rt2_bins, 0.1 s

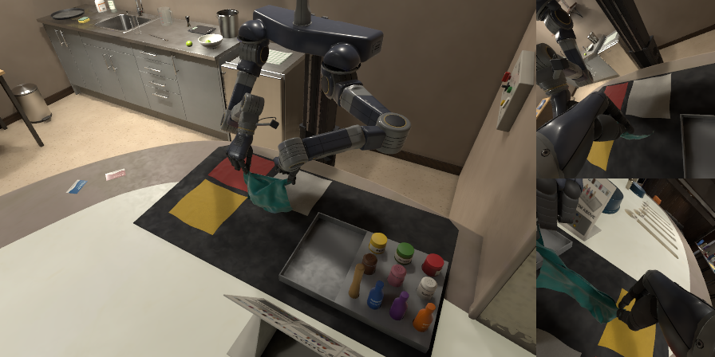R 438 86 207, 1 6 -100, 97 23 2, 0, tips 14 31 124, 18 45 124, 6 45 63, -10 43 56, -22 42 51. L 394 268 244, -1 -2 -100, 66 75 -2, 0, tips 7 -51 122, 19 -36 120, 6 -46 63, -10 -43 56, -22 -42 51. Base. Camera 1011 797 989, -51 -53 -67, -69 72 -4

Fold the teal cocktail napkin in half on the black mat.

0 128 128 128 128 128 128 255 128 128 128 128 128 128 128 128 128 128 128 128 128 128 128 128 128 128 128 128 128 255 128 128 128 128 128 128 128 128 128 128 128 128 128 128 128 128 128 128
